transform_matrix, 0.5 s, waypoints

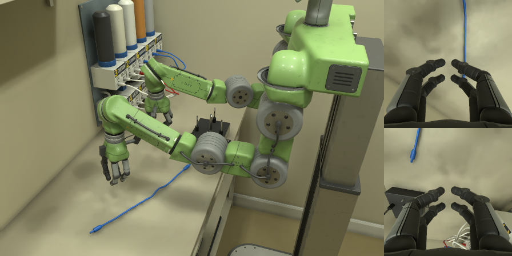R 530 -60 966, 3 -17 -98, 97 24 -1, 11, tips 19 -14 147, 18 14 147, -18 13 146, -18 -14 146. L 567 233 935, 7 6 -100, -82 58 -2, 11, tips 18 14 146, 18 -13 146, -18 -13 146, -18 14 147. Base. Camera 62 1002 1691, 25 -81 -54, -95 -31 1
right matrix: -0.243 0.969 0.031 0.530 0.954 0.245 -0.173 -0.060 -0.175 -0.012 -0.984 0.966; gripper: 0.011; thumb: 0.019 -0.014 0.147; index: 0.018 0.014 0.147; middle: -0.018 0.013 0.146; ring: -0.018 -0.014 0.146
left matrix: -0.576 -0.815 0.065 0.567 -0.813 0.579 0.061 0.233 -0.088 -0.018 -0.996 0.935; gripper: 0.011; thumb: 0.018 0.014 0.146; index: 0.018 -0.013 0.146; middle: -0.018 -0.013 0.146; ring: -0.018 0.014 0.147
base: 0.000 0.000 0.000

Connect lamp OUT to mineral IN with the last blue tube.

right matrix: 0.308 0.949 -0.064 0.422 0.952 -0.307 0.016 0.033 -0.004 -0.066 -0.998 0.867; gripper: 0.012; ring: -0.018 -0.014 0.147
left matrix: -0.480 -0.877 -0.004 0.550 -0.877 0.480 -0.005 0.321 0.006 0.001 -1.000 0.865; ring: -0.018 0.013 0.146
